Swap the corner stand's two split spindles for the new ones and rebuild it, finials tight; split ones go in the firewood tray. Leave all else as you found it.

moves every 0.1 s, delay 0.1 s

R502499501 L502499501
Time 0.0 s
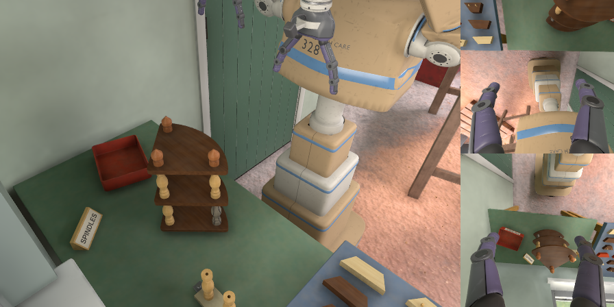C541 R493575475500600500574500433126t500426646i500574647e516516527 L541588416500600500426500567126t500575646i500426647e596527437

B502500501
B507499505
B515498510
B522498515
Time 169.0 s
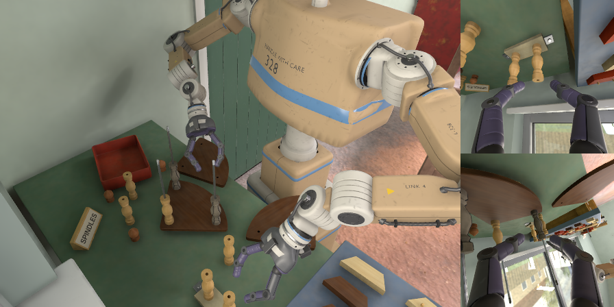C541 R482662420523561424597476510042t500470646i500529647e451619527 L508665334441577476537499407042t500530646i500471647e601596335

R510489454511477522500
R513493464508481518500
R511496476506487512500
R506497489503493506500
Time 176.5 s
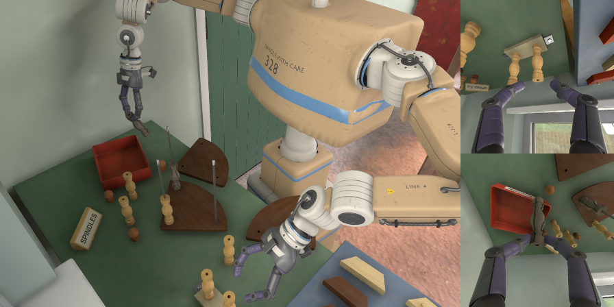C541 R418648463484597480564494423018t500483645i500518646e443569528 L508665334441577476537500407042t500530646i500471647e601596335

R462529522503518503500
R470530517503515504500
R479531512502510503500
R490534506501505502500
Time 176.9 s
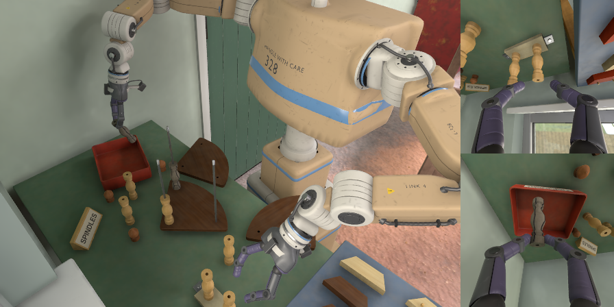C541 R405661471478597488546500411018t500483645i500518646e442577525 L508665334441577476537500407042t500530646i500471647e601596335

R497535502
R501529500
R501520500
R497514498
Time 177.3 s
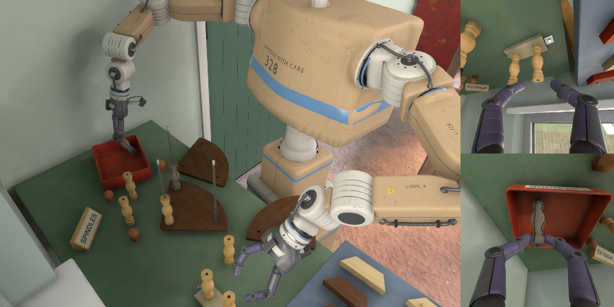C541 R404674471477597489545501411018t500483645i500518646e442584523 L508665334441577476537500407042t500530646i500471647e601596335

R492511496
R488509494
R485510493
R485512492
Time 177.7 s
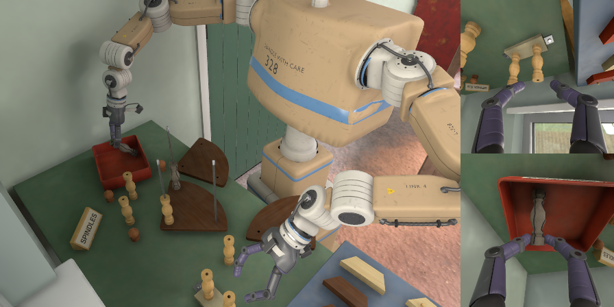C541 R399679468477597489545500411018t500483645i500518646e442588517 L508665334441577476537500407042t500530646i500471647e601596335

R486513493
R487514495
R489516495
R492517496
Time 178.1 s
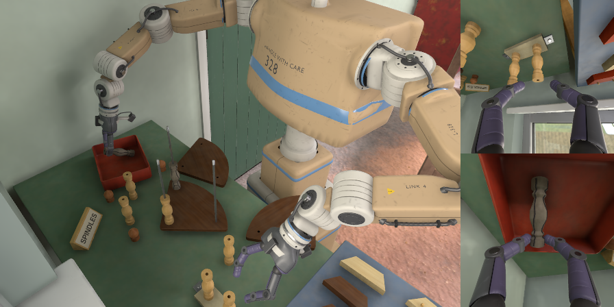C541 R392687465477597489545500411018t500483645i500518646e444594508 L508665334441577476537500407042t500530646i500471647e601596335

R493518497
R494517498
R496515499
R499508499
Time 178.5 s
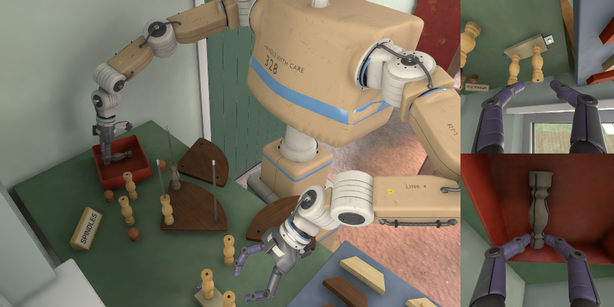C541 R389695464477597489545500411018t500483645i500517646e448602499 L508665334441577476537500407042t500530646i500471647e601596335

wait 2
R502500502
hold
R502498502
hold
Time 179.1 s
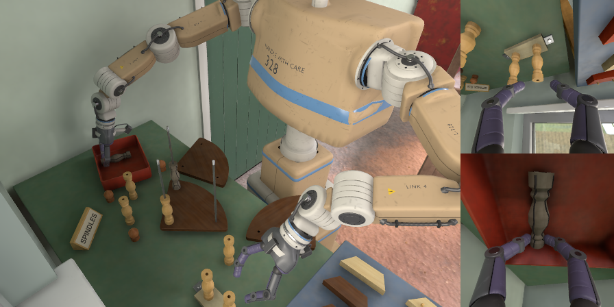C541 R389695464477597489545500411018t500483645i500517646e449603497 L508665334440577476537500407042t500530646i500471647e601596335

hold
hold
R502498502
hold
hold
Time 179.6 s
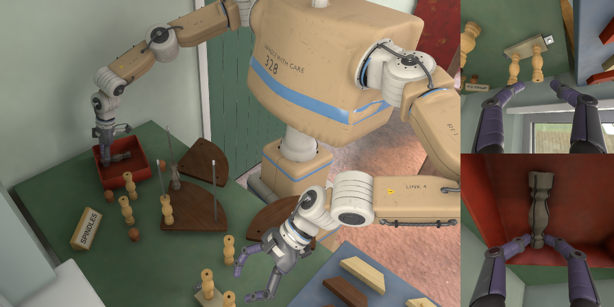C541 R389695464477597489545500411018t500483645i500517646e449602497 L508665334441577476537500407042t500530646i500471647e601596335

hold
Ri500474489
Rt500509497i500487496
Rt500499500i500500501
Rt500497500i500502500
Rt500496500i500504500
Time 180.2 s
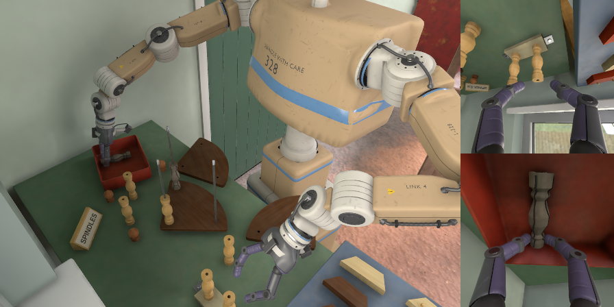C541 R389694464477597489545500411022t500480646i500519647e449602497 L508665334440577476537500407042t500530646i500471647e601596335

Rt500496500i500504499
hold
Rt500497500i500503500
hold
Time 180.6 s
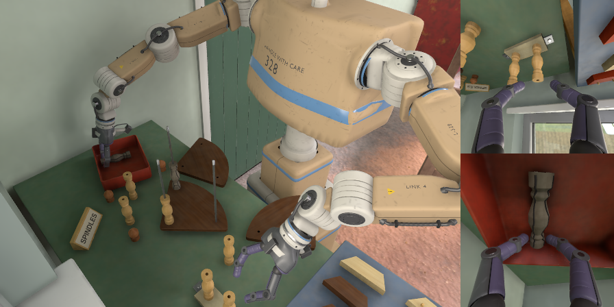C541 R389695464477597489545500411030t500476646i500523646e449602498 L508665334441577476537500407042t500530646i500471647e601596335

R503493502
R503484502
R502474502t500499500i500501500
R502465502
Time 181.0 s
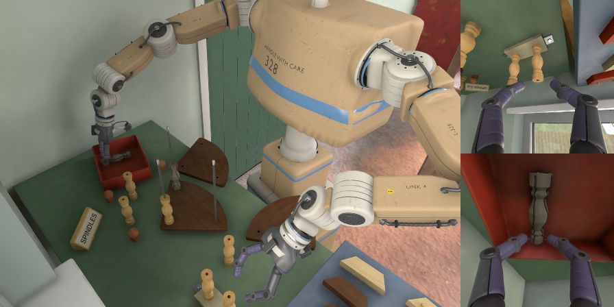C541 R389689464476597489545500411032t500475646i500524646e446597502 L508665334440577476537500407042t500530646i500471647e601596335

R503466502
R502472502
R502484502
R502493502
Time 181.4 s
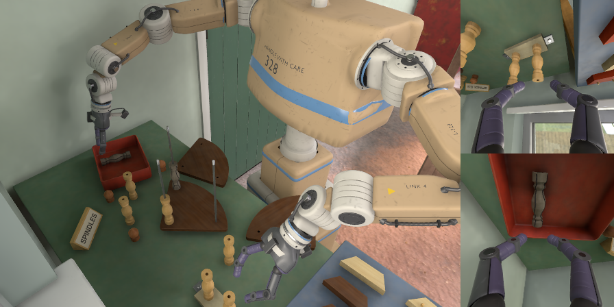C541 R389678464477597489545500411034t500474646i500525646e444590506 L508665334440577476537500407042t500530646i500471647e601596335

hold
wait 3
R502499501
R503499501
hold
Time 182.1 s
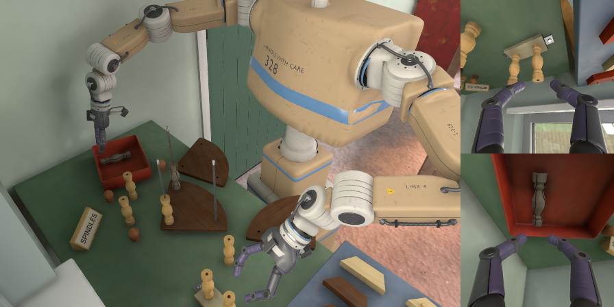C541 R389678464477597489545500411034t500474646i500525646e444590506 L508665334441577476537500407042t500530646i500471647e601596335

hold
R503498501499500500500t500498500i500502500
R511496499498498501500t500496500i500504500
R521493497497495501500
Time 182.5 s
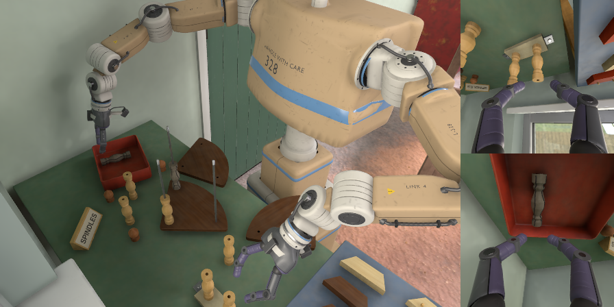C541 R391677463476596487546500411037t500473646i500526646e443589509 L508665334441577476537500407042t500530646i500471647e601596335

R533489494495491502500
R543486491494488503500
R549484489493486504500
R552484488493485504500e501495526
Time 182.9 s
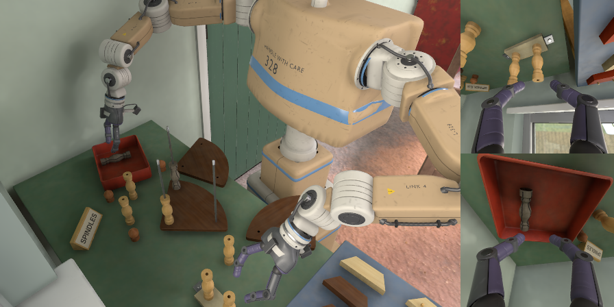C541 R405673460475594478557496418041t500471646i500528646e442586524 L508665334440577476537500407042t500530646i500471647e602596335

R554484488493485505500e501493521
R554484487493485505500
R553486487493485505500
R552485485493485506500
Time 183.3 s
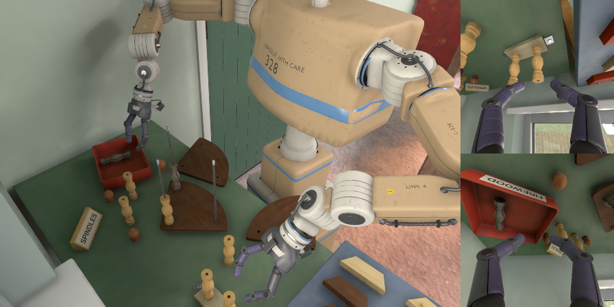C541 R430666453474588461576494435041t500471646i500529646e442584532 L508665334440577476537500407042t500530646i500471647e601596335

R552488482493486507500
R550489478493486507500
R545492476493487507500
R540494476494489506500e499505472
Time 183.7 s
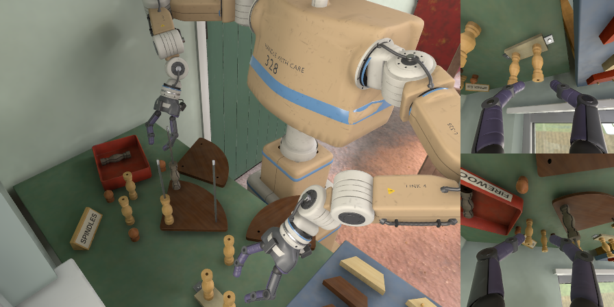C541 R451661444474580447588497452041t500471646i500529646e442586526 L508665334441577476537500407042t500530646i500471647e601596335

R530495483496492505500
R521496489497494503500
R510498495498497501500
hold
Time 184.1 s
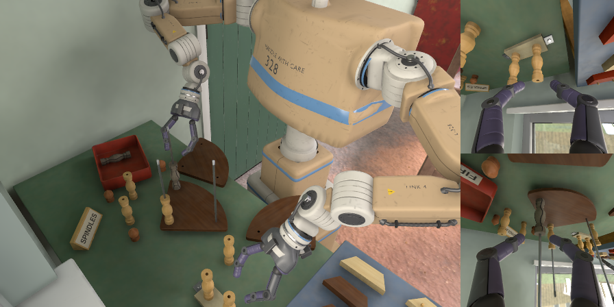C541 R460660438475577441592500460041t500471646i500529646e442588518 L508665334441577476537500407042t500530646i500471647e601596335

hold
hold
hold
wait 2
R500498501
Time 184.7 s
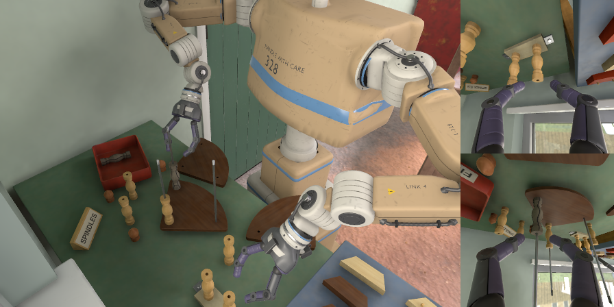C541 R460660438475576441592500461041t500471646i500529646e442588518 L508665334441577476537500407042t500530646i500471647e601596335

hold
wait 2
R498505497t500501500i500497500
R496511492t500508498i500488497
R496514490t500503500i500495499
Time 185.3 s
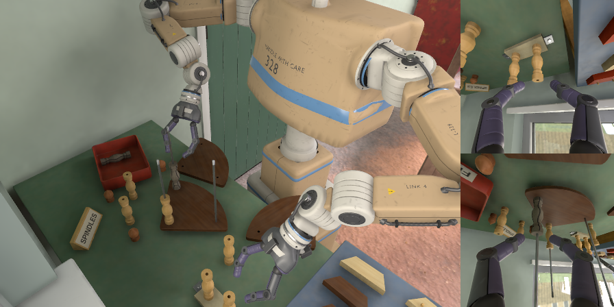C541 R459662436475577441592500460037t500472645i500526646e442590518 L508665334441577476537500407042t500530646i500471647e601596335

R496513490500500501500t500510498i500486496
R496512491t500497502i500505502
R497509494t500497501
R498505497i500510503
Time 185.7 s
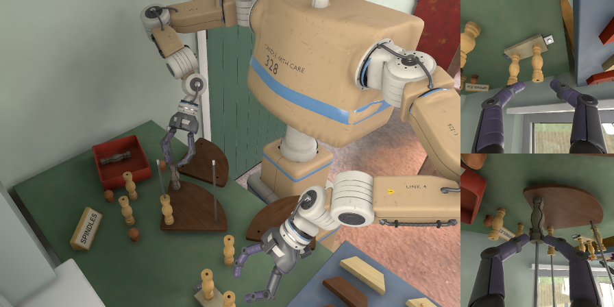C541 R458668432474577441592500460031t500475646i500522646e443595516 L508665334441577476537500407042t500530646i500471647e601596335

Ri500505501
Ri500502500
hold
Rt500505500i500495500
hold
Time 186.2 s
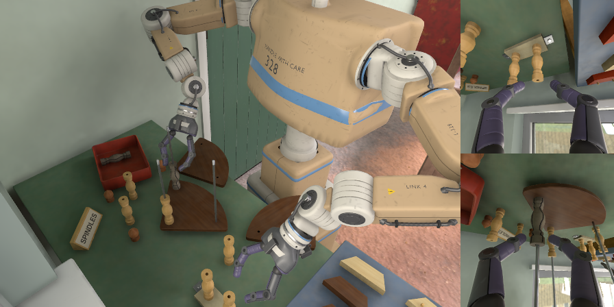C541 R457669431474576441592500460036t500474646i500526647e443595516 L508665334440577476537500407042t500530646i500471647e601596335

Ri500495500
Rt500504500i500495500
Rt500504500i500495500
Rt500504500i500495500
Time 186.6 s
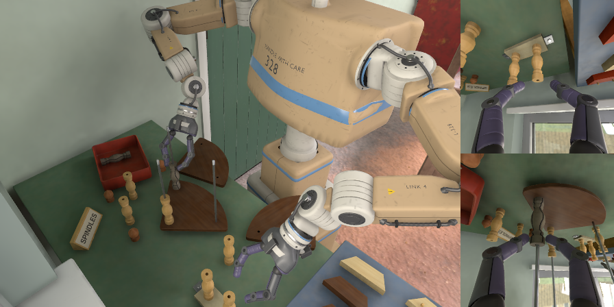C541 R457669431474576441592500460024t500480646i500520647e443595516 L508665334441577476537500407042t500530646i500471647e601596335

Rt500501500i500498500
Rt500507497i500488495
Rt500514494i500478490
Rt500519491i500471486
Rt500518492i500473487
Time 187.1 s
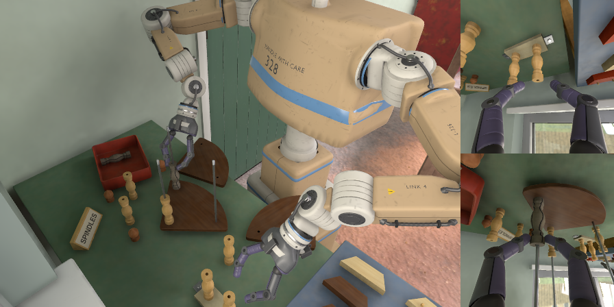C541 R457669431474576441592500460020t500482645i500518646e443595516 L508665334441577476537500407042t500530646i500471647e601596335

Ri500473488
R501498501
R501497501t500515494i500477490
R501494501t500509497i500485495
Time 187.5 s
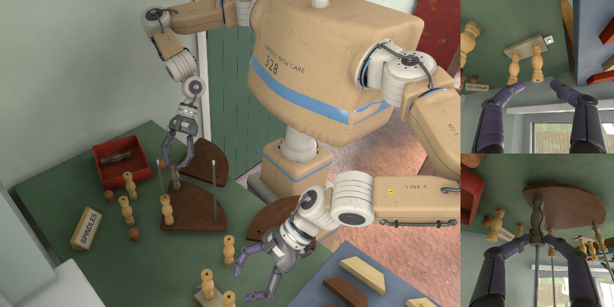C541 R457669431474577441592500460019t500482645i500518646e443595516 L508665334440577476537500407042t500530646i500471647e601596335

R500486501t500507498i500489497
R500476501
R501466501i500488496e498470493
R501460501t500509497i500486495
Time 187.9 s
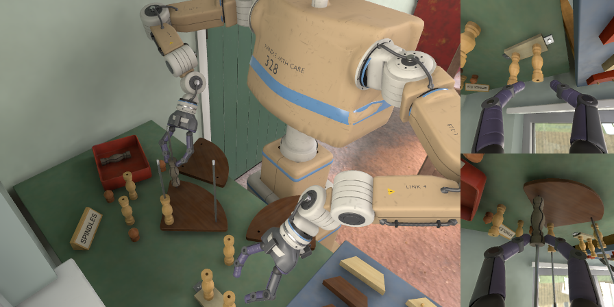C541 R457662431474576441592500461021t500481646i500519646e442588514 L508665334440577476537500407042t500530646i500471647e601596335

R500458501t500511496i500483494
R500458501t500513495i500481493
R501458501t500515494i500478491
R501458501t500517493i500476489
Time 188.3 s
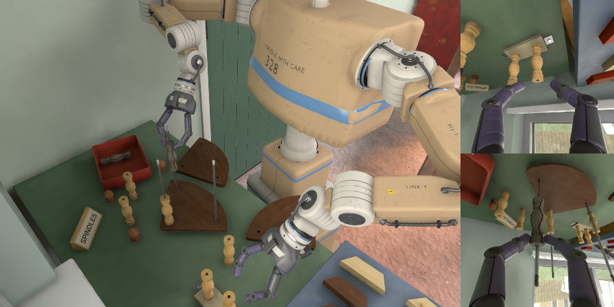C541 R457644431474576441592500461020t500481646i500518646e443573513 L508665334440577476537500407042t500530646i500471647e601596335

R501458501t500519492i500474488
R500458501e507469506
R500458501t500513495i500482493e508470507
R501458501t500508497i500489496e509473507
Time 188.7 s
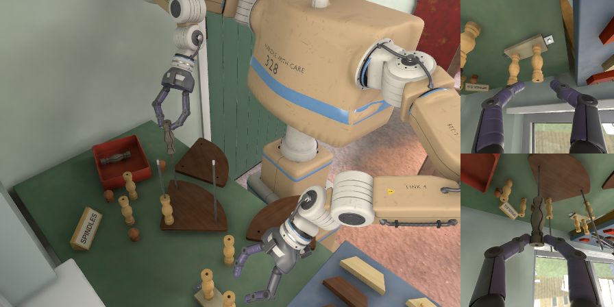C541 R457627431474576441592500460019t500482646i500518646e446560515 L508665334440577476537500407042t500530646i500471647e601596335

R501458501
R500460501
R500467501
R500477501
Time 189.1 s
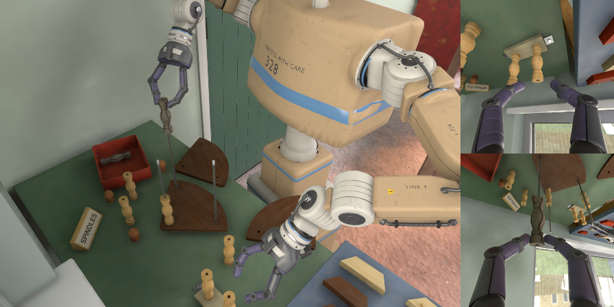C541 R457610431474576441592500460020t500481646i500518646e450551519 L508665334440577476537500407042t500530646i500471647e601596335

R500487502
hold
hold
R501499501
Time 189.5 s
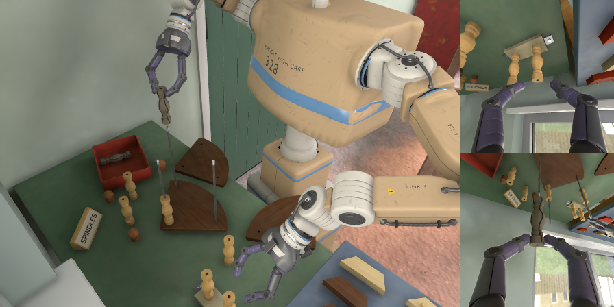C541 R457605431474577441592500460020t500481646i500518646e451549519 L508665334441577476537500407042t500530646i500471647e601596335

hold
R499496502500501499500
R496494503
R487500504502504498500e501496505
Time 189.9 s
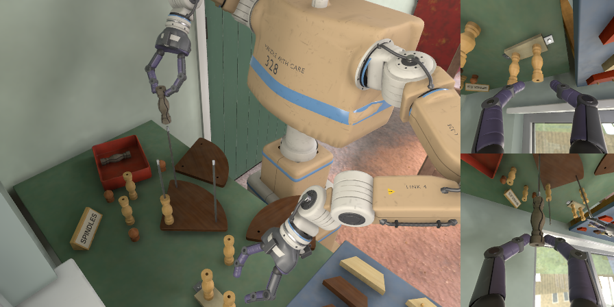C541 R456604432474577442591500459020t500481646i500518646e451549520 L508665334440577476537500407042t500530646i500471647e601596335

R477510507504507496500e500499505
R467520511505510493500e495509505
R461529515506512492500
R462537519507514492500
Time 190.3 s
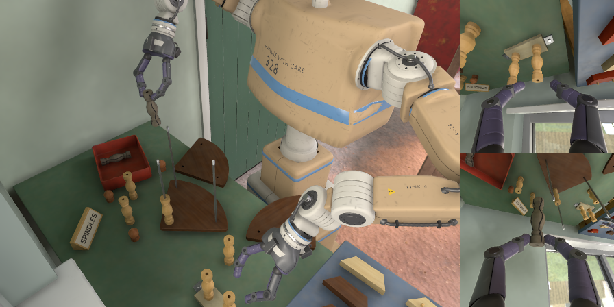C541 R444613435475583451585495448020t500481646i500518646e449552522 L508665334440577476537500407042t500530646i500471647e601596335

R465543521508515492500t500510496i500486495
R469544521508516493500t500512495i500483494
R471544522507516494500t500514494i500480492
R471544521507516495500t500516494i500477491
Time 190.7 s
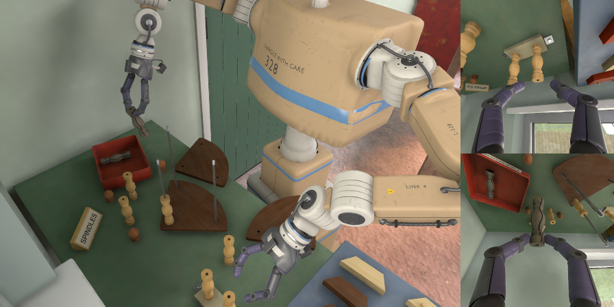C541 R429632444475591467570493429020t500482645i500518646e445561520 L508665334441577476537500407042t500530646i500471647e601596335

R470544521507516495500t500518493i500475489e495519488
R471544521508516495500t500518492i500474488
R471544521507515496500
R478542516506512498500
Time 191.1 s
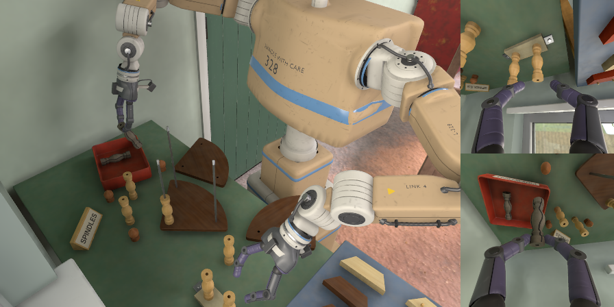C541 R414654454477596485549498413019t500482645i500518646e443570515 L508665334441577476537500407042t500530646i500471647e601596335

R485540511504508499500
R493538506502504500500
R498536503
R501529501
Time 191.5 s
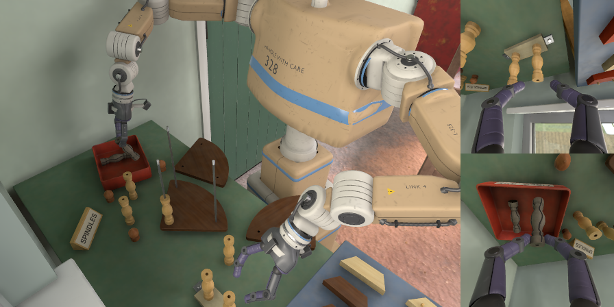C541 R411669456477597489544500410019t500482645i500518646e443580511 L508665334441577476537500407042t500530646i500471647e601596335

R500521501
R496513498t500515494i500477491
R491511496t500510496i500486495
R487509494t500507498i500489497
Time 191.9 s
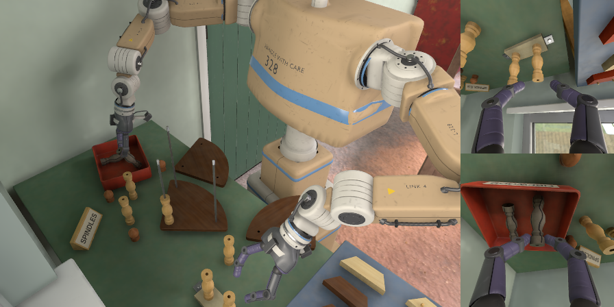C541 R408677454477597489545500411020t500482645i500518646e443585508 L508665334441577476537500407042t500530646i500471647e601596335

R485510493
R485511494t500508497
R487513495
R488514495
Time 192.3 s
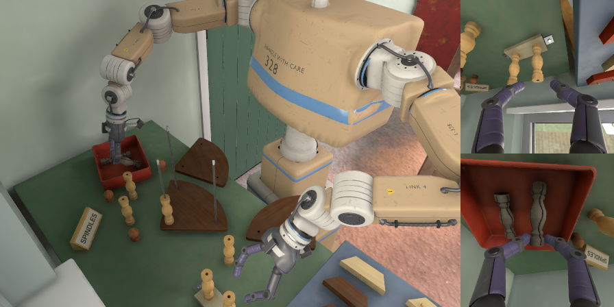C541 R403683451477597489545500411020t500481645i500518646e445590501 L508665334441577476537500407042t500530646i500471647e601596335

R489516495
R491517496
R493519498t500509497i500487495
R495518499t500508497i500488496
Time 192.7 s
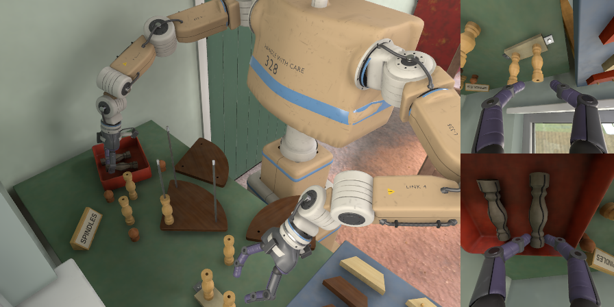C541 R398691449477597489545500411020t500482645i500518646e450598492 L508665334441577476537500407042t500530646i500471647e601596335

R496514499
R499507500
hold
R502500503t500510497i500486495
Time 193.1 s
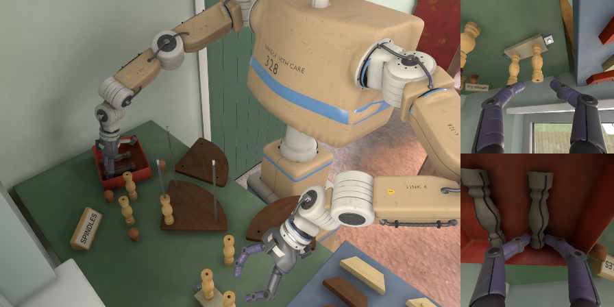C541 R397695448477597489545500411020t500482645i500518646e454603486 L508665334440577476537500407042t500530646i500471647e601596335

R502500503500501500500t500512496i500483494
Rt500514494i500480492
Rt500515494i500478491
R502498502t500517493i500475489
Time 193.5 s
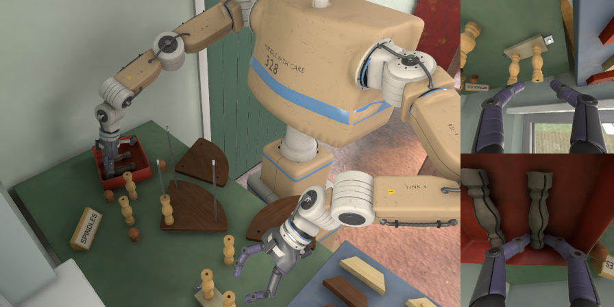C541 R396695448477597489544500410019t500482645i500518646e455604486 L508665334440577476537500407042t500530646i500471647e601596335

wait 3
Rt500514494i500479491
Rt500506498i500491497
Rt500499500i500501500
Rt500497500i500503500
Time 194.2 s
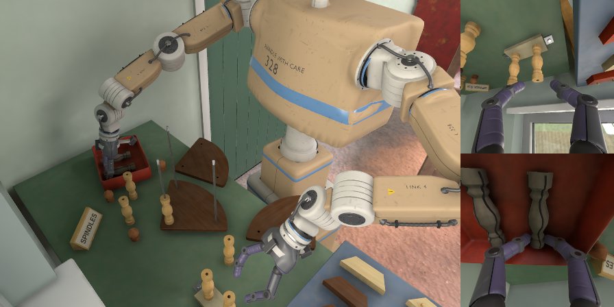C541 R396695448477597489544500410020t500481645i500518646e455604485 L508665334440577476537500407042t500530646i500471647e601596335

Rt500495500i500504500
Rt500494500i500505500
Ri500505500
hold
